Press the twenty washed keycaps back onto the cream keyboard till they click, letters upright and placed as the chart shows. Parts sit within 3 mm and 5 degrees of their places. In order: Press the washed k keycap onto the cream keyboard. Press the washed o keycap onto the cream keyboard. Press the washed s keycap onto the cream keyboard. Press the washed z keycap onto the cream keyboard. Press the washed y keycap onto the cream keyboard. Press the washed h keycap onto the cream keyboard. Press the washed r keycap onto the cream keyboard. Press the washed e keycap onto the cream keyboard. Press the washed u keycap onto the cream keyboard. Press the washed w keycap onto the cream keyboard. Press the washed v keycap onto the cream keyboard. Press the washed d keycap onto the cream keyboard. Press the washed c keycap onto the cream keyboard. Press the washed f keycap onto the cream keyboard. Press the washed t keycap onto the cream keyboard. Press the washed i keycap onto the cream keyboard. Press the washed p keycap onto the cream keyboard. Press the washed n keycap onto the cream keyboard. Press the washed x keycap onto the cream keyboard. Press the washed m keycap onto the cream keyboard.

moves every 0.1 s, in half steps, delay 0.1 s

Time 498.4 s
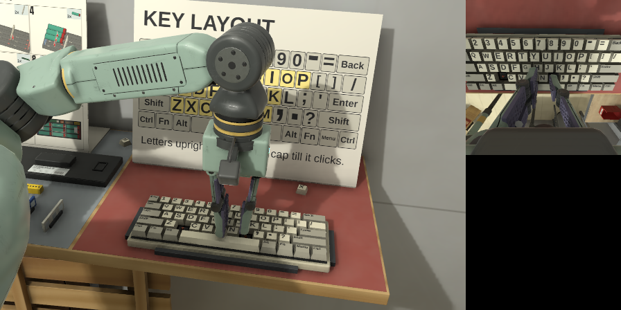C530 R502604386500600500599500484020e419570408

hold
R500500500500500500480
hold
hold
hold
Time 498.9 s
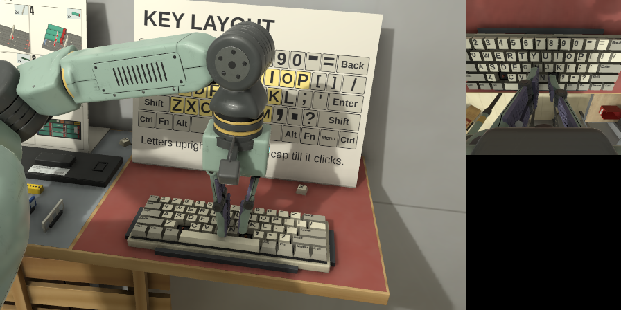C530 R502604386500600500599500484008e419570408

hold
hold
R500504500
R500510500
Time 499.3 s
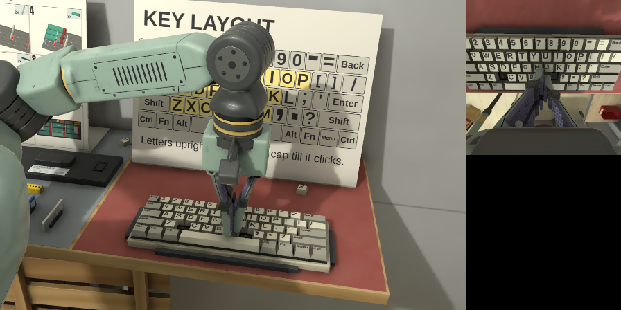C530 R502604386500600500599500484000e419570408

R500516500
R500516500
R500514500
hold
hold
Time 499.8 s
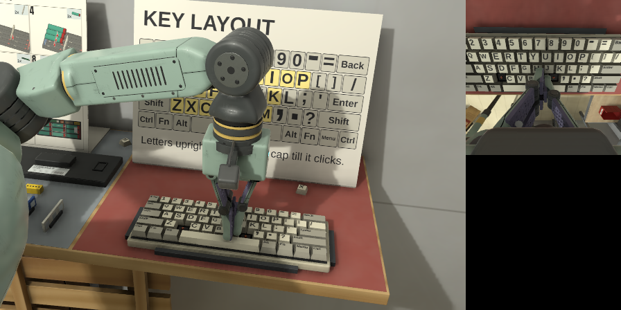C530 R502605386500600500599500484000e419571408

R500494500500500500515
R502476503
R515464518500504500500
R531466537500506500500
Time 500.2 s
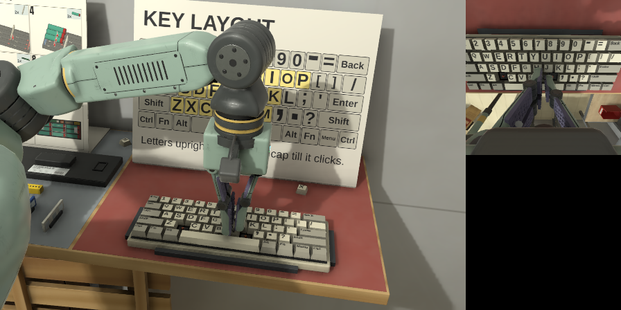C530 R503601388500600500599500483012e420570408

R550482560502510499500
R564496577502512499500
R573500590503514500500
R580502596503516500500
